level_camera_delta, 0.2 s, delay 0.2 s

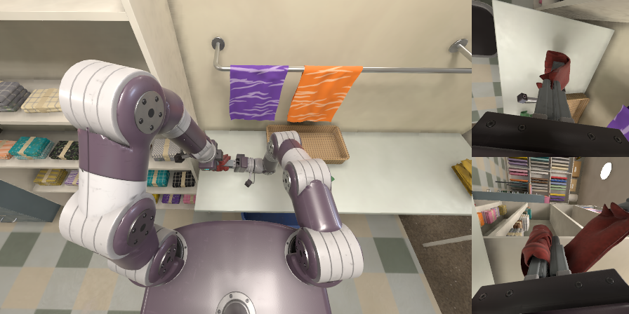R -76 723 428, -99 -13 0, 12 -96 -25, 8. L -79 617 372, 11 94 32, 1 -33 94, 4. Base. Head 0 57. Camera 878, 0 84 54, 100 0 0

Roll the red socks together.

R500501500443493500498 L503528496492497505501 B500500500
